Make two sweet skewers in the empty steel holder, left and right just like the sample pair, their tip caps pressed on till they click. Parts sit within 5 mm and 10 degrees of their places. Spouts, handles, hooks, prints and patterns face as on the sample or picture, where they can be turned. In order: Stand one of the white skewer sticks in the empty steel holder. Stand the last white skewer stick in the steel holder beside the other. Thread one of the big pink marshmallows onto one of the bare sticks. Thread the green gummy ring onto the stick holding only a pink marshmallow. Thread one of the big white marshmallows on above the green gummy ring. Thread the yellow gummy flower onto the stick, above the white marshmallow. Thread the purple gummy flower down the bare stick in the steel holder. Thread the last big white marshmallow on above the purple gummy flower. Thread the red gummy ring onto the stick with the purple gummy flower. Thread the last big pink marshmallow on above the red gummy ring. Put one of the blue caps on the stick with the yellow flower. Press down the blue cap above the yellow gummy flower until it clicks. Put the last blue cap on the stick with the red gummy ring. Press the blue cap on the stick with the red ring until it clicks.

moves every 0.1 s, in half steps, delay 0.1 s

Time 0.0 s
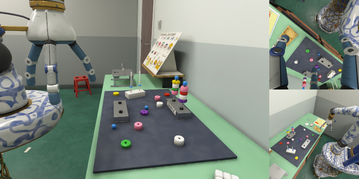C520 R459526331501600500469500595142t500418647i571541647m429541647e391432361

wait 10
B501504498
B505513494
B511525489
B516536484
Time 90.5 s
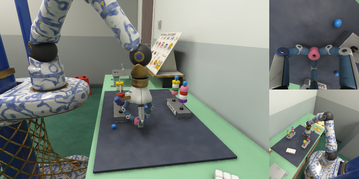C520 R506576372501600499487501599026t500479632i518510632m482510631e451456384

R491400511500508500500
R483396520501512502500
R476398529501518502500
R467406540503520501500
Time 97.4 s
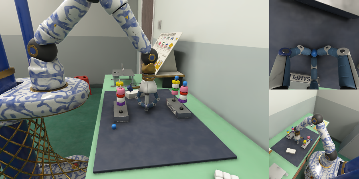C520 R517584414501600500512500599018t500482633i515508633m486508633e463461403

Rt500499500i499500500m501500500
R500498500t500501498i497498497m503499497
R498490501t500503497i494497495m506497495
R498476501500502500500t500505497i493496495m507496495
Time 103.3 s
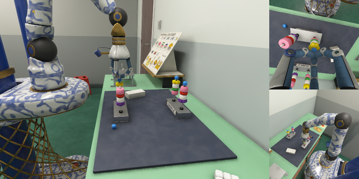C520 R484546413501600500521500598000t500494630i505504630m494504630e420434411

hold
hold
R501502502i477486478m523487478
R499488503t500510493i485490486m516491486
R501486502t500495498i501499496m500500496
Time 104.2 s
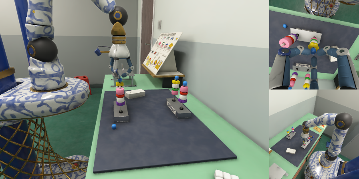C520 R484546413501600500521499598022t500480633i516509632m484509632e419434411

R500504500
hold
R500500500
Rt500504500i498498500m503499500
R501502497t500506500i496497500m505497500
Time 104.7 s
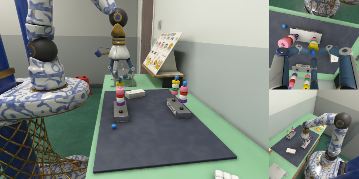C520 R484547413501600500521499598028t500478633i519511633m481511633e420434411

R502504493i496497500
Rt500504500i495498500m505497500
R499502498t500504500i495498500m505497500
Rt500504500i495498500m505497500
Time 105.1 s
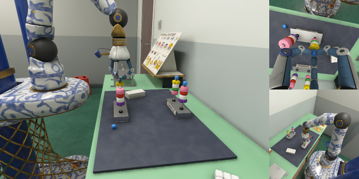C520 R485547412501600500521499598016t500484633i514508633m486508633e420434411

Rt500500499i499499499m501499499
Rt500501498i497498497m504498497
Rt500502497i495497496m505497496
R499498503m505498497
R500496506
R498492507i496498498
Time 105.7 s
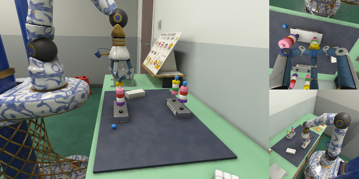C520 R484547412501600500521499598013t500485632i513507632m488506633e420434411

R498490507
hold
Rt500502499m504498497
hold
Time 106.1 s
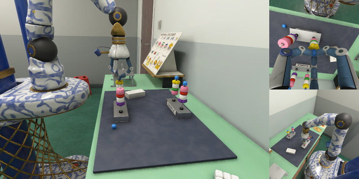C520 R484546414501600500521499598013t500485632i513507632m488507633e419434412

hold
R501506502t500501500i498499499m502499499
R501514502t500500499i499500500m500500501
Rt500499500i501501500m499501500
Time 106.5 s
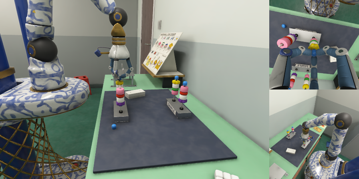C520 R484547414501600500520499598013t500485632i513507633m488507633e419434411

R500500500t500498500i502501500m499501500
R499486498t500497500i502501500m498501500
R500470494t500497500i503502500m497502500
R500456473500502500500t500495500i505503500m493504500
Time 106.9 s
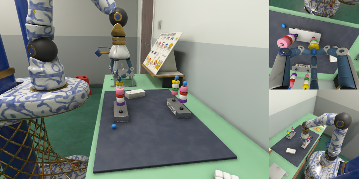C520 R484545414501600500521499598017t500482632i515508633m486508633e419434411

R498454448
R495472420t500497501i503502500
R493498401
R494522395
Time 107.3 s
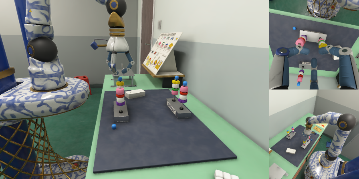C520 R484538401501600501521499598029t500478632i519511633m480511633e415433412

R495540399
R495558407
R495574418
R496588436
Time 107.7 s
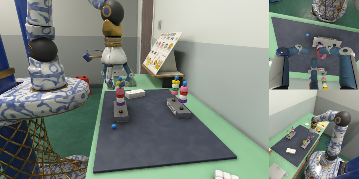C520 R483548379501600501521499598029t500478633i520511633m480511633e421435404

R498596454
R499592477e549534451
R499582496
R500562506
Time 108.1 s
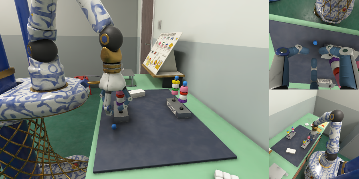C520 R483568371500600501521499598029t500478633i520511633m480511633e433442392

R501540508
R500518506
hold
hold
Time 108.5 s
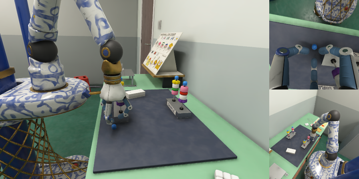C520 R483575372501600500521500598029t500478633i520511633m480511633e439446389

R500500500
R500504500
R500520500
R500536500
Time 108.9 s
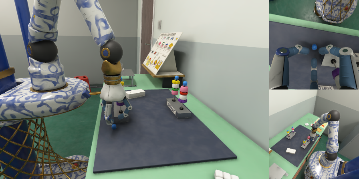C520 R483576372501600500521500598029t500478633i520511633m480511633e439446389

R500538500
R500530500
R498516501
hold
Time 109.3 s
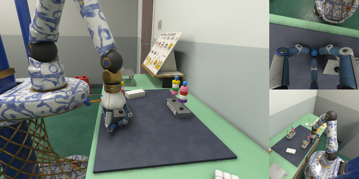C520 R483583372501600500521500598029t500478633i520511633m480511633e444450386

hold
hold
R502502499t500507500i495498500m505497500
hold
R500502500i495497500m505497500
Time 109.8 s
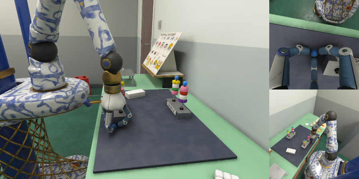C520 R483584372501600500521500598024t500481633i518510633m482510633e444450386

Rt500504500i496497500m505497500
Rt500504500i496497500m505497500
Ri495497500m505497500
Rt500500498i498499498m502499498
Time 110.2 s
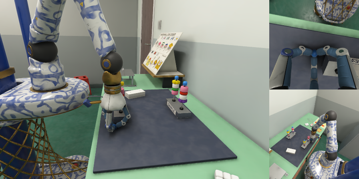C520 R483584372501600500521500598014t500486633i514508633m487507634e445451386

R500498500t500502497i495497496m505498496
R500490500t500505496i493496494m507496494
R500478500
R501460502
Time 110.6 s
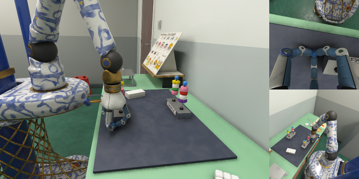C520 R483582372501600500521500598012t500486632i513507632m488507632e444450386

R501440502
R502422506
R504410511
R506406519
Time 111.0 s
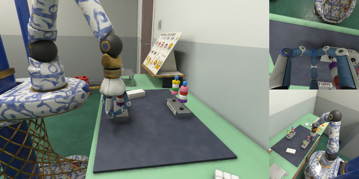C520 R483568373501600500521500598012t500486632i513507632m488507632e436444391

R508408525
R512412536
R515418546
R517436551
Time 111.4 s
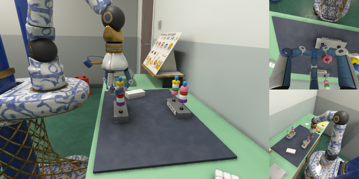C520 R485548380501600500521500598012t500486632i513507632m488507632e424437401

R517454551
R516474543
R510488530
R505496515
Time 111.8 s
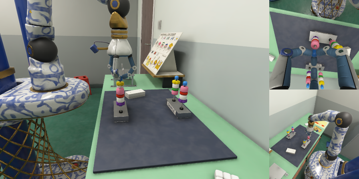C520 R488539390501600500521500598012t500486632i513507632m488507632e420435406

hold
hold
hold
R496516495
R495530491
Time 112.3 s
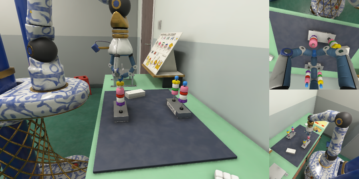C520 R488539391501600500521500598012t500486632i513507632m488507632e420435407

R496530493
R497524497
R501520502
R501516504
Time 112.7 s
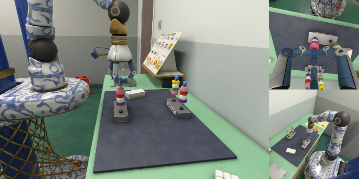C520 R487545390501600500521500598012t500486632i513507632m488507632e422436405

hold
hold
hold
Rt500503499i495496497m505497497
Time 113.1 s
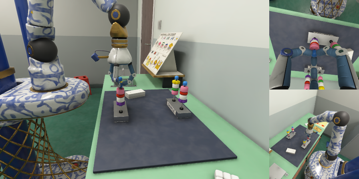C520 R487547390501600500521500598012t500486632i513507632m488507632e423436405

R500498500t500501500i498499499m502499499
Rt500499500i501500500m499500500
R500494500i501501500m499501500
R500482500t500498500i502501500m498501500
